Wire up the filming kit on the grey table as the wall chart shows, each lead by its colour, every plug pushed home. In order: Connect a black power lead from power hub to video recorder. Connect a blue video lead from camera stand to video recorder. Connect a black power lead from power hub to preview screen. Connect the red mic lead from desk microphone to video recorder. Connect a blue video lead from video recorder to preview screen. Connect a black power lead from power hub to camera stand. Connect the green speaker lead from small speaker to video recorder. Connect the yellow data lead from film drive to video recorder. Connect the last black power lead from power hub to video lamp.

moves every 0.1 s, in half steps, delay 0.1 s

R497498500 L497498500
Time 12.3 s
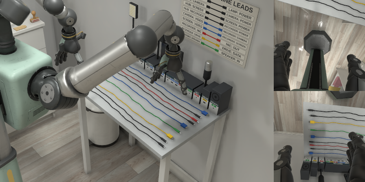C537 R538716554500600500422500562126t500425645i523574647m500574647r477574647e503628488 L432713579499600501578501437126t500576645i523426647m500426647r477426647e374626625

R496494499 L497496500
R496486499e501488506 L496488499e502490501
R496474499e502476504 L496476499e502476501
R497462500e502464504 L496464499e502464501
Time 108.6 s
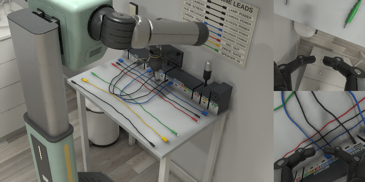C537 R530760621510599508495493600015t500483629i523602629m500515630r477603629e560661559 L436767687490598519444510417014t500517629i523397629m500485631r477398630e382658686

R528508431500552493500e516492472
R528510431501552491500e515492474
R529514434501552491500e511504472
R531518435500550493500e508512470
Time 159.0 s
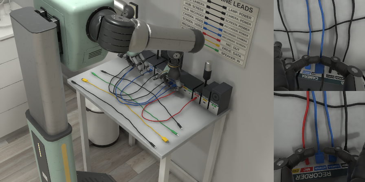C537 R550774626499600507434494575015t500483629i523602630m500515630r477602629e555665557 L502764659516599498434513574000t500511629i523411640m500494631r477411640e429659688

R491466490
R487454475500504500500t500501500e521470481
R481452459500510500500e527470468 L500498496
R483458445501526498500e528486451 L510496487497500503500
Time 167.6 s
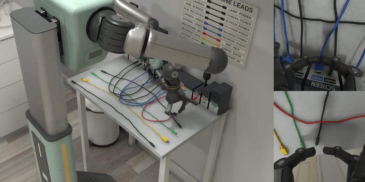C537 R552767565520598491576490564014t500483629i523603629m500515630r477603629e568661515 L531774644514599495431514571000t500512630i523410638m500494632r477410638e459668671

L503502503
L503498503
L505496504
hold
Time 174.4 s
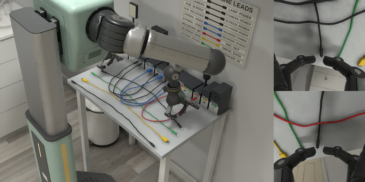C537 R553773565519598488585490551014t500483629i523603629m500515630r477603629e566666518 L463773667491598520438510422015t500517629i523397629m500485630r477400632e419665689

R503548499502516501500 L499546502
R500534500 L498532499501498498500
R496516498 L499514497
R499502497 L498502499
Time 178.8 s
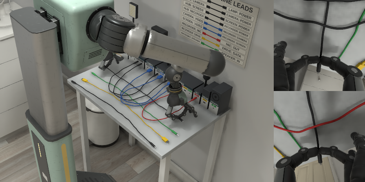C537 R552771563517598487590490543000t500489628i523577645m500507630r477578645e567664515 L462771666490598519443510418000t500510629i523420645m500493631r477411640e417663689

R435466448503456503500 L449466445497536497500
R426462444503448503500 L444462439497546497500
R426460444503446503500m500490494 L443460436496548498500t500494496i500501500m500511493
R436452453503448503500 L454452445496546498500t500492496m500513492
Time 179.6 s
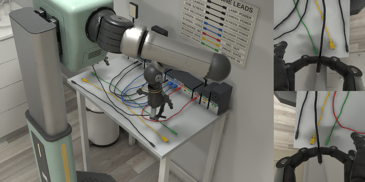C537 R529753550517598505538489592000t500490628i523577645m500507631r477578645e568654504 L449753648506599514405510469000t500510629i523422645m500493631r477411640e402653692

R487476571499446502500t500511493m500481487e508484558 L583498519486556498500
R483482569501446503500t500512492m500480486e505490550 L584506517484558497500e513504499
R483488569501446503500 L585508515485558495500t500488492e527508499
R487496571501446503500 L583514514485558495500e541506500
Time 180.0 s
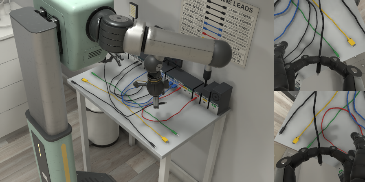C537 R527749566512599510498490599000t500490629i523577645m500506631r477578645e570651516 L467753651510599498401510511000t500510629i523422645m500493631r477411640e406652692

R492504575504444502500 L584516517486558496500e555506500
R496510575503444503500 L581522520486556496500e563508497
R498512575501444503500e494514534 L581526520485558495500e573508492
R501518574502446501500 L580530522486556496500e584510486
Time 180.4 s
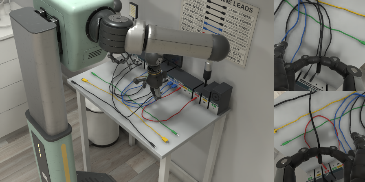C537 R525751583505599515457489590000t500490629i523577645m500506631r477578645e569653525 L486757655509598483415516550000t500510629i523422645m500493631r477411640e420654691

R503526573502452501500 L579534523489550495500e592514479
R511536575502472501500 L581544529493530497500e593522471
R518544573502490501500 L578552531
R521544553 L558548527
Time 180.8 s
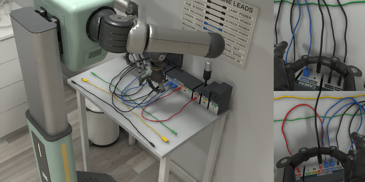C537 R527758600500599515434488575000t500490629i523577645m500506631r477578645e566657536 L504766660504596473433522571000t500510629i523422645m500493631r477411640e440659685

R516532529 L535536520503500499500
R508516512 L513518510t500489493m500518487
Rt500511493m500482487 Lt500490494i500501500m500516489
Rt500507496i500499501m500488492r500499501 Lt500494496i500502501m500511493r500501500
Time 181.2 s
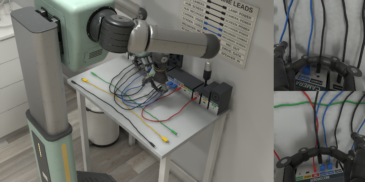C537 R530764607499599516434488574000t500490629i523577645m500506631r477578645e565660538 L511773664504596474434522571000t500510629i523422645m500493631r477411640e445662682

Rt500506497m500490494 Li500501500m500510494
Lr500501501
Ri500501500 L502500501498500499500i500499500r500504502
L503500503496500500500
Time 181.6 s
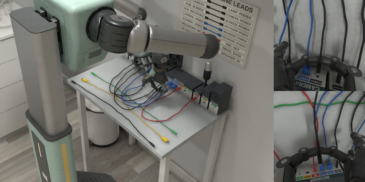C537 R530764606500599516434488574000t500489629i523577646m500506631r477577645e565660538 L511773664504596474434522571000t500510629i523424645m500493631r477412640e445662682

L505502504493498501500r500502501
L503502503r500503501
R499498497 L503500503
L504500502
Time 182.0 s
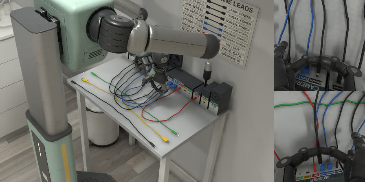C537 R530764606500599516434488574000t500489629i523578645m500506631r477577646e565660538 L512774665504595470433525570000t500510629i523422645m500493631r477417643e447663681

L504500502t500493496m500511493r500504502
L503498503t500492495m500513491r500504502
L503496503t500491494m500515490
L503498503502500501500t500490493m500517488
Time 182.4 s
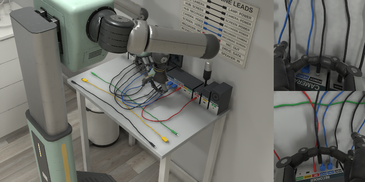C537 R530764606500599516434488574000t500489629i523578645m500506631r477577646e565660538 L513774665504595470433525570000t500510629i523423645m500493631r477419644e448663680

Lt500488492m500519486
Lt500487491m500520485
hold
L501498503503500497500
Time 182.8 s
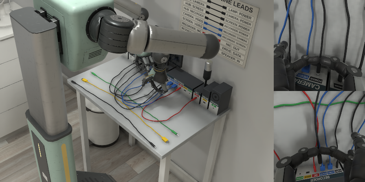C537 R530764606500599516434488574000t500489629i523578645m500506631r477577646e565660538 L513774665504595470433525570000t500510629i523423645m500493631r477419644e448663680

L503498503508500492500r500503501
L504498506510500487500
L504496506512502483500
L508494508510502487500
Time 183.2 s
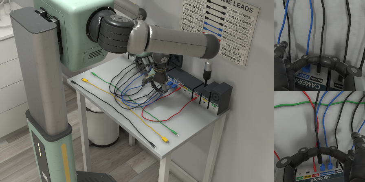C537 R530764606500599516434488574000t500489629i523578645m500506631r477577646e565660538 L513774666510596475436526572000t500510629i523423645m500493631r477420644e442663683

L511492509
L517492512
L520490515
L521490516
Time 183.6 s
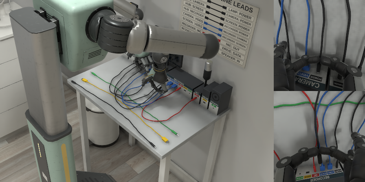C537 R530764606500599516434488574000t500489629i523578645m500506631r477577646e565660538 L514774666513597477437526574000t500510629i523423645m500493631r477422645e442663683

L524490519504498495500
L521492518
hold
L516492513
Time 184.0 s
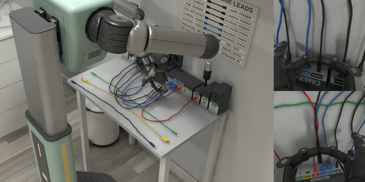C537 R530764606500599516434488574000t500489629i523578645m500506631r477577646e565660538 L515774667513597478437526574000t500510630i523423645m500493632r477422645e443663682

L508496508
L502496501
L497498497
L495498496
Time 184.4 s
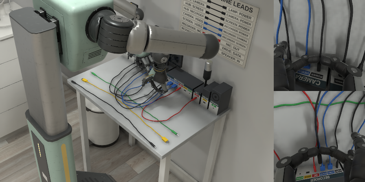C537 R530764606500599516434488574000t500489629i523578645m500506631r477577646e565660538 L515774667514597478437526574000t500510630i523423645m500493632r477422645e442663683

L495498496500500500500
Lt500489493m500517488r500502501
Lt500493496i500501500m500512493
Lt500493495m500512492r500501501
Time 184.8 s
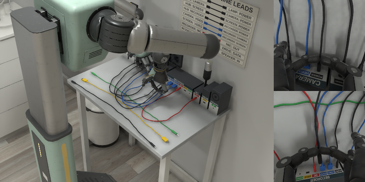C537 R530764606500599516434488574000t500489629i523578645m500506631r477577646e565660538 L515774667514597478437526573000t500510630i523423645m500493632r477422645e441663683

Lt500493496i500498499m500511493r500499500
Lt500498497i500489494m500504495r500495498
Lt500504499i500481490m500496498r500486492
Lt500506500i500482489m500492499r500482489
Lt500507500i500487491m500492500r500484490
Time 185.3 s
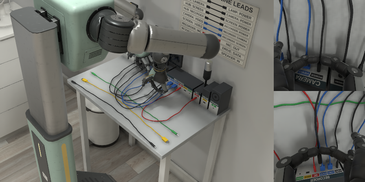C537 R530764606500599516434488574000t500489629i523578645m500506631r477577646e565660538 L514774667514597478437526574005t500512629i523406637m500490630r477411640e441663683

Lt500505500i500493494r500486490
Li500491492m500498500
Lt500502500
L496490498t500502500r500498498
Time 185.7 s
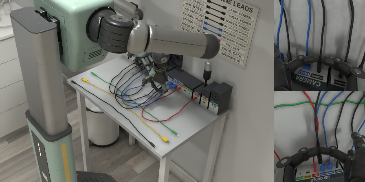C537 R530764606500599516434488574000t500489629i523578645m500506631r477577646e565660538 L514774666514597478437526574014t500516628i523401632m500485631r477398630e441663683

L493474495i500496496
L481460488t500501501i500496497e483474514
L459452478t500500501r500498498
L437454475500490500500t500499500i500497497
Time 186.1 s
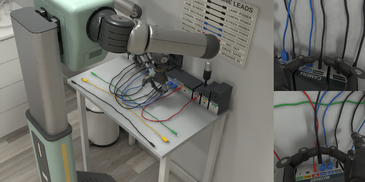C537 R530764606500599516434488574000t500489629i523578645m500506631r477577646e565660538 L510767664514597479437525574016t500518629i523398630m500485631r477400631e435658687

L421462477503468503500t500499500i500499499
L409472478506450507500
L406480481508442508500
L407486484508442506500e425494507
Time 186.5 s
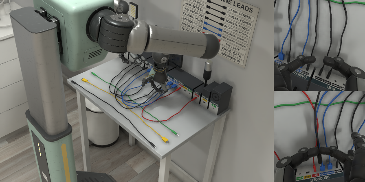C537 R530764606500599516434488574000t500489629i523578645m500506631r477577646e565660538 L491760660516598488416520550015t500517629i523397629m500485631r477399631e416656691

L406490486508442506500e433492504
L404494485506442507500
L403498487506442507500
L407500488508442506500
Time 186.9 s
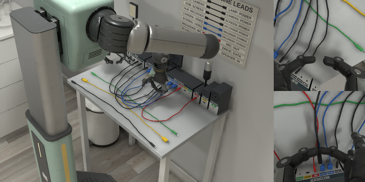C537 R530764606500599516434488574000t500489629i523578645m500506631r477577646e565660538 L470759658515599500402515510015t500517629i523397629m500485631r477399631e401655691

L406502490508442506500
L406502490508444508500
L406504490508444508500
L406508490508442508500e470500494
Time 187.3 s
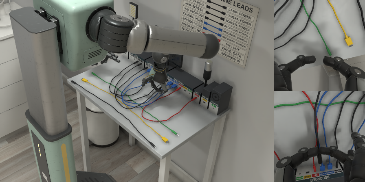C537 R530764606500599516434488574000t500489629i523578645m500506631r477577646e565660538 L449760657508599511406511468015t500517629i523397629m500485631r477399631e390656689

L405510492508442508500e473498493
L409510493508442506500
L407514493508442506500
L417516495508448508500
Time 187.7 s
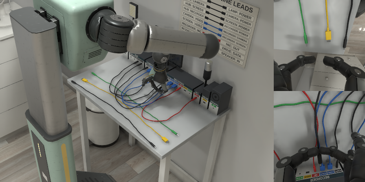C537 R530764606500599516434488574000t500489629i523578645m500506631r477577646e565660538 L429763656497598517429510430015t500517629i523397629m500485631r477399631e382655687

L434518496506458507500
L459516495505472504500
L482508497
hold
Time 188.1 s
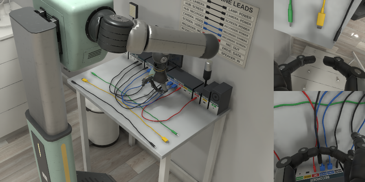C537 R530764606500599516434488574000t500489629i523578645m500506631r477577646e565660538 L419766656490598519446510417015t500517629i523397629m500485631r477399631e379656686

L501498498500500500500
hold
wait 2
B500501507
B501502519
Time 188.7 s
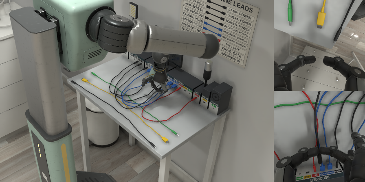C537 R530764606500599516434488574000t500489629i523578645m500506631r477577646e565660539 L419766656490598519446510417015t500517629i523397629m500485631r477399631e378656686

B501503533
B502504546
B502506557
B502507565
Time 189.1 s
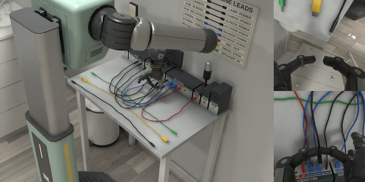C537 R523764619498599516426488566000t500489629i523578645m500506631r477577646e565660558 L406766655487598517456510411015t500517629i523397629m500485631r477399631e360656679

B502507570
B503507573
B503507571
B502507566
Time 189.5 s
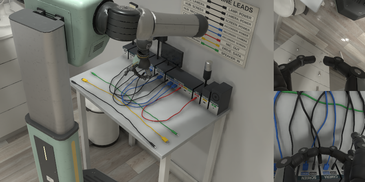C537 R504764639495599515414488549000t500489629i523578645m500506631r477577646e558660590 L383766650484598514476510404015t500517629i523397629m500485631r477399631e332656663

B502506559
B502505550
B501504538
B500503525
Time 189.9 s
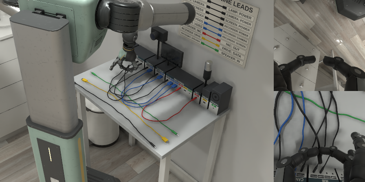C537 R487764653492599514407488534000t500489629i523578645m500506631r477577646e550660611 L366766643482598511492510401015t500517629i523397629m500485631r477399631e315656649

hold
hold
hold
hold
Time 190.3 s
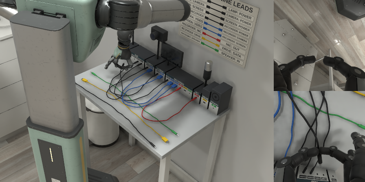C537 R484764654492599514406488531000t500489629i523578645m500506631r477577646e549660613 L363766641482598511495510401015t500517629i523397629m500485631r477399631e313656647

L499500498
hold
hold
hold
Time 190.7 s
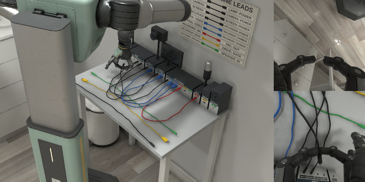C537 R484764654492599514406488531000t500489629i523578645m500506631r477577646e548660613 L363767641482598511495510401015t500517629i523397629m500485631r477399631e313656647

hold
R503498518496512501500
R502496540488524501500
R503498562482536503500
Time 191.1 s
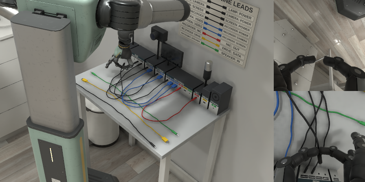C537 R484764657492599512408488537000t500489629i523578645m500506631r477577646e548660614 L363766641481598511495510401015t500517629i523397629m500485631r477399631e313656647

R506502575478544504500
R512508581478546504500
R515514578478546504500
R522526571482538503500t500507496m500489493r500501499
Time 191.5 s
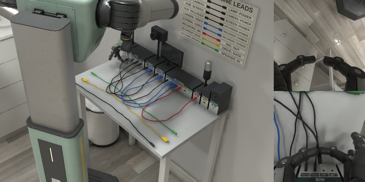C537 R487766676490599496428495569000t500489629i523578645m500506631r477577646e532662624 L363767641482598511495510401015t500517629i523397629m500485631r477399631e313656647

R525534564488528501500m500490494
R526532545496514501500m500489493
R523526528t500508495m500487491
R516516511t500507496i500499500m500488493
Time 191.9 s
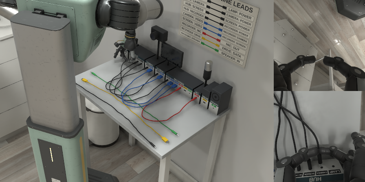C537 R491773686488599491437499578000t500489629i523578645m500506631r477578645e518666630 L363767641482598511495510401015t500517629i523397629m500485631r477399631e313656647

Rm500490494
hold
Rt500506496
hold
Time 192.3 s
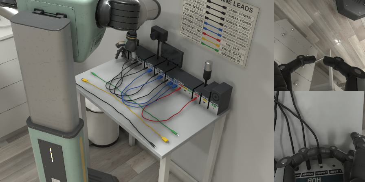C537 R492774687488599492437499578000t500489629i523577645m500506631r477578645e517667630 L363767641482598511495510401015t500517629i523397629m500485631r477399631e313656647

hold
hold
R503498498
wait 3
R503500498
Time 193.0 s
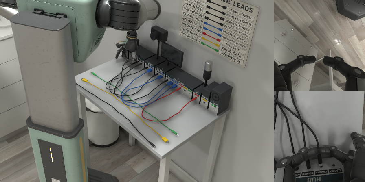C537 R492774687488599492437499578000t500489629i523577645m500506631r477578645e517667630 L363766641482598511495510401015t500517629i523397629m500485631r477399631e313656647

R506502501
R506502501
R506502501
R506502501
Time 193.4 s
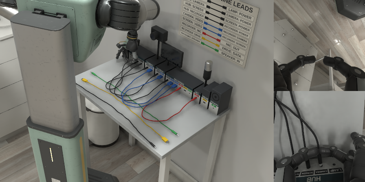C537 R493774688488599492437499578000t500489629i523577645m500507631r477578645e516667630 L363766641482598511495510401015t500517629i523397629m500485631r477399631e313656647

R506500501
R507498500
R508496501t500508495i500501500m500488492
Rt500509495m500486491
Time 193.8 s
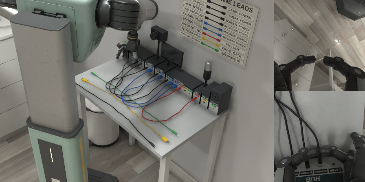C537 R493775688488599492437499578000t500489629i523577645m500506631r477578645e514667630 L363766641482598511495510401015t500517629i523397629m500485631r477399631e313656647

Rt500510494m500484489
R507498500t500511493m500482488
Rt500512492m500480486
Rt500513491m500480485
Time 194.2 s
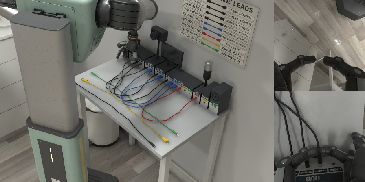C537 R493775689488599492437499578000t500490629i523578645m500506631r477578645e514667630 L363767641482598511495510401015t500517629i523397629m500485631r477399631e313656647

R509496498505498494500
R509496498513494488500m500479485
R509494498517494485500
R510494500516494488500
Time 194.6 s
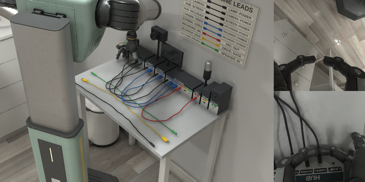C537 R494775688495600499434498575000t500490629i523578645m500506632r477578645e520667629 L363767641482598511495510401015t500517629i523397629m500485631r477399631e313656647

R514494505511496492500
R517492510e499488506
R521492515
R523492515
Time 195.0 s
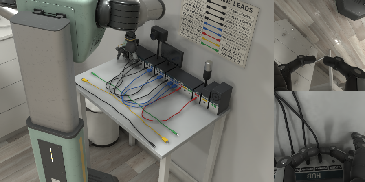C537 R495774688498600503432497574000t500489630i523578645m500506632r477578645e522666628 L363766641482598511495510401015t500517629i523397629m500485631r477399631e313656647

R527492517
R525494517
R526494515
R525494514
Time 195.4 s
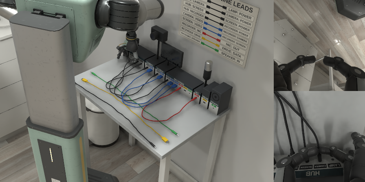C537 R495774690498600502432497574000t500489630i523578645m500506632r477578645e521665629 L363766641482598511495510401015t500517629i523397629m500485631r477399631e313656647

R516496508
R507498502
R502500499
R499500496
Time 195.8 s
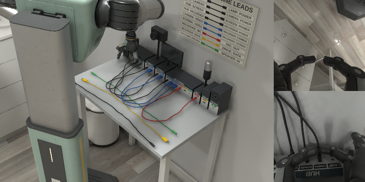C537 R495774690499600503433497574000t500489630i523578645m500507632r477578645e522665628 L363766641482598511495510401015t500517629i523397629m500485631r477399631e314656647

R499498496
R499498496
Rt500513492i500499500m500480486
Rt500509494m500486490r500499501
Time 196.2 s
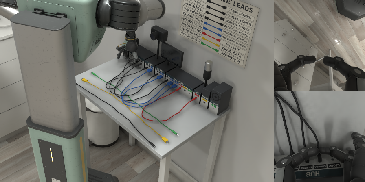C537 R495774690499600503433497574000t500489630i523577645m500506632r477578645e522665628 L363767641482598511495510401015t500517629i523397629m500485631r477399631e313656647

Rt500508495m500488492
hold
Rt500507496i500503499m500490493r500502499
Rt500502497i500512494m500497496r500512494
Rt500496499i500514492m500505498r500520488
Rt500494499i500517490m500508498r500518488
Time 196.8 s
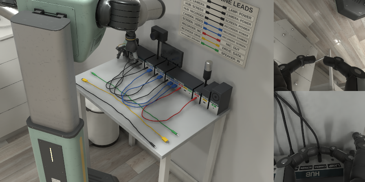C537 R495774689499600503433497574001t500489629i523586641m500507631r477587641e522665628 L363766641482598511495510401015t500517629i523397629m500485631r477399631e313656647

Rt500494499i500515490m500509499r500513491
Rt500496500i500512491m500506500r500509493
Ri500507494
Rr500503497
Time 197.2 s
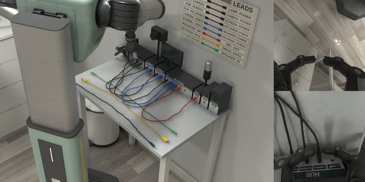C537 R495774689499600503433497574014t500483629i523600631m500515630r477601631e522665628 L363766641482598511495510401015t500517629i523397629m500485631r477399631e313656647

R499490496
R497472492
R490456480500502500500 L502498499
R484448462500506500500 L506498501
